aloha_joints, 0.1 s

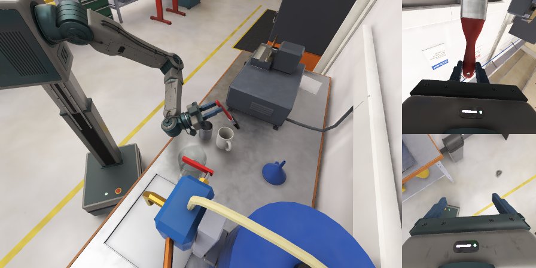R joints 17 113 133 -77 61 26, 437 -380 1399, 49 11 -87, 29 -96 4, 110. L joints -18 54 108 -60 -105 92, 367 693 1210, 2 93 37, -100 2 0, 30. Torso joints 927. Camera 853 444 1719, -57 22 -79, 29 96 6
[-0.318, 0.943, 1.879, -1.046, -1.831, 1.613, 0.28, 0.292, 1.979, 2.325, -1.335, 1.059, 0.451, 1.00, 0.927]

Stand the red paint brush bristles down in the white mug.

[-0.254, 0.800, 1.887, -1.144, -1.809, 1.530, 0.00, 0.292, 1.977, 2.324, -1.336, 1.060, 0.451, 1.00, 0.928]
